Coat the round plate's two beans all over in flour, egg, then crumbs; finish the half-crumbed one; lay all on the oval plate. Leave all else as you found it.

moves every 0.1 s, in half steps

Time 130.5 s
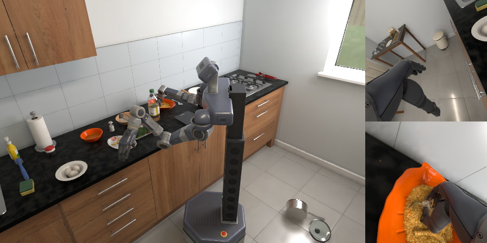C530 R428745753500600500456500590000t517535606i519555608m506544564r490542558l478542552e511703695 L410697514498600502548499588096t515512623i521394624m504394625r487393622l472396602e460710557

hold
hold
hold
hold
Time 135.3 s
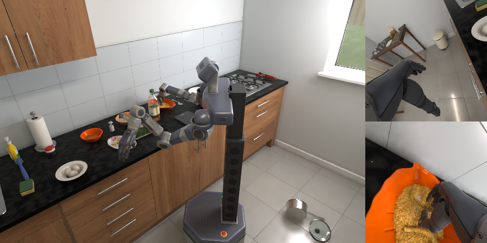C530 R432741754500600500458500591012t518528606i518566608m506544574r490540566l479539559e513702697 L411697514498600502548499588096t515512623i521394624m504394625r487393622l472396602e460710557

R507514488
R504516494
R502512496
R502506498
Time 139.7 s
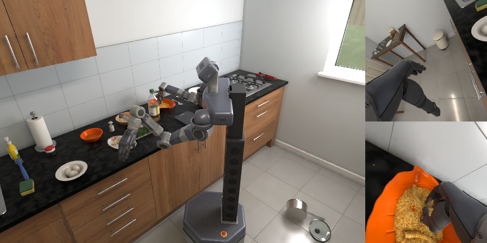C530 R430737755500600500456500590000t517536606i519555607m507545564r490542557l478542552e512701697 L411697514498600502548499588096t515512623i521394624m504394625r487393622l472396602e460710558

R495412490504500502500
R487404483506498506500
R478402473511496509500
R472404468513494513500e494470508
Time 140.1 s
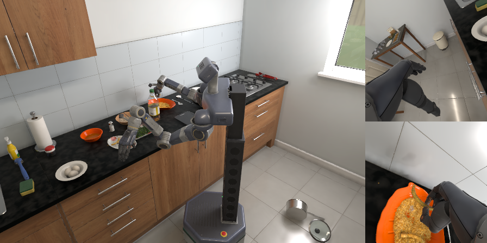C530 R426716751494600506455492589000t517536606i519555607m507545564r490542557l478542552e511695699 L410697514498600502548499588096t515512623i521394624m504394625r487393622l472396602e460710557

R468404464515494515500e492470506
R468404464515494515500e486468505
R464406460515492515500
R459408456517492517500
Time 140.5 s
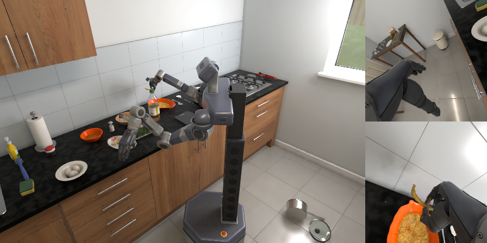C530 R417696744482597517452477584000t517536606i519555607m507545564r490542557l478542552e510688700 L411697514498600502548499588096t515512623i521394624m504394625r487393622l472396602e460710557

R457414450517492519500
R455420447519490521500
R450426443519490523500e478486495
R448430439517490523500e476486493
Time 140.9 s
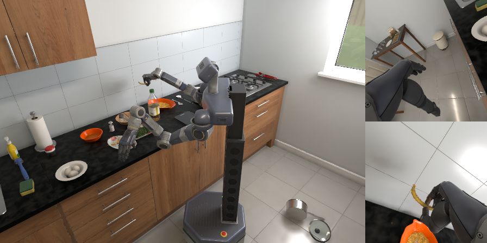C530 R406679733466590528452457576000t517536606i519555607m507545564r490542557l478542552e505685699 L411697514498600502548499588096t515512623i521394624m504394625r487393622l472396602e460710558

R446434435515488523500e471490490
R446438433513488523500e469492488
R446444427511486521500e461490484
R445450425509486515500e457488481
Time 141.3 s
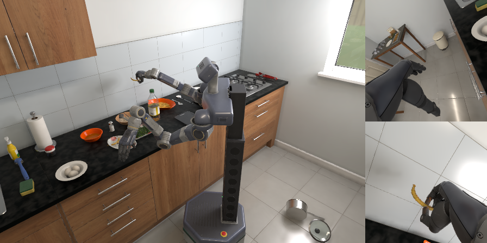C530 R392665718449580532452443567000t517536606i519555607m507545564r490542557l478542552e499682697 L410697514498600502548499588096t515512623i521394624m504394625r487393622l472396602e460710558

R445456421505486510500e453482477
R447460417500486506500e452474475
R451468411498484502500e454474473
R454476407500484502500e452478469
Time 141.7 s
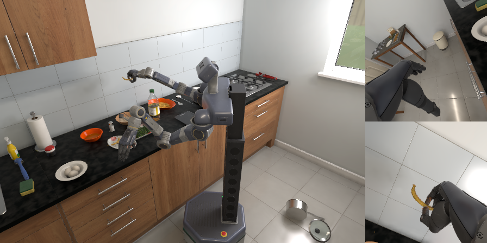C530 R380658699443578526447441561000t517536606i519555607m507545564r490542557l478542552e488677692 L410697514498600502548499588096t515512623i521394624m504394625r487393622l472396602e460710558

R460488402498484502500e460490470
R466498400498482502500
R472508399498482500500
R478518399498484500500
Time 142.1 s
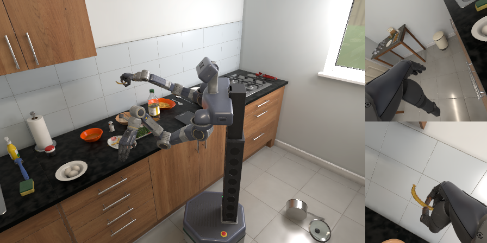C530 R372658677440578518440441555000t517536606i519555607m507545564r490542557l478542552e480676685 L410697514498600502548499588096t515512623i521394624m504394625r487393622l472396602e460710558

R486526399498484500500e474516473
R492536400498486500500e479514477
R496542402498486496500
R498546406497486490500
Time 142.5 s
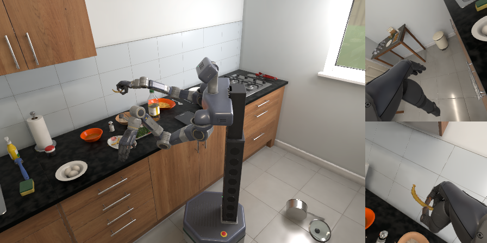C530 R370667656440579510434443549000t517536606i519555607m507545564r490542557l478542552e475680680 L411697513498600502548499588096t515512623i521394624m504394625r487393622l472396602e460710558

R501552410495486482500
R505558412495488478500e474506465
R505560416497488476500e474502464
R507564419498488472500e476502463
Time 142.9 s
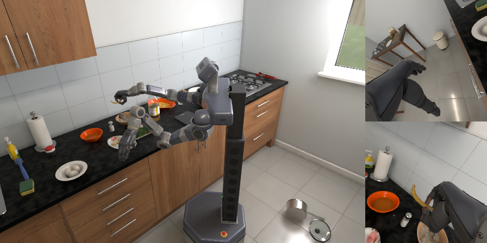C530 R371681636453588502421457543000t517536606i519555607m507545564r490542557l478542552e470682672 L410697513498600502548499588096t515512623i521394624m504394625r487393622l472396602e460710558

R509570423498488470500
R510572425498490472500
R508578431498492472500
R508582437500492474500
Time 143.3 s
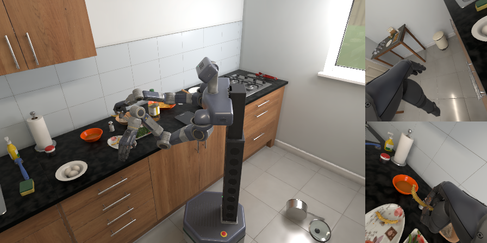C530 R373698620474596499410476537000t517536606i519555607m507545564r490542557l478542552e464684663 L410697513498600502548499588096t515512623i521394624m504394625r487393622l472396602e460710558

R509588443501492478500e486522461
R507590447501494480500e488518463
R507592451503494480500
R509592453503494480500
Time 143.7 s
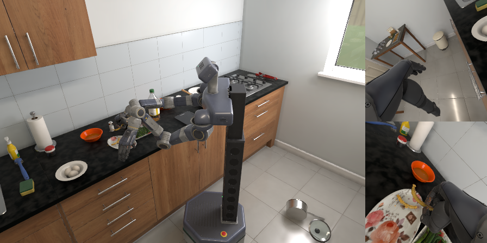C530 R375719609490599500406490532000t517536606i519555607m507545564r490542557l478542552e462689655 L410697513498600502548499588096t515512623i521394624m504394625r487393622l472396602e460710558

R509592455501494482500
R506588462501494484500
R505578476501496490500
R503566490e503520488
